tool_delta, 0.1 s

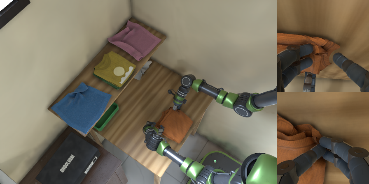R 178 1672 704, -6 99 -8, 58 10 81, 0, tips 0 -4 145, 12 3 147, -12 6 147. L 49 1662 577, 36 79 50, -81 0 58, 30, tips 0 24 146, 12 -23 147, -12 -23 147. Base. Camera 2493, -4 90 44, 100 4 0

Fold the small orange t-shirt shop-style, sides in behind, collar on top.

R500498490505500500501t500532478i500473484m500475485 L500500500500500500501t500500500i500500500m500500500
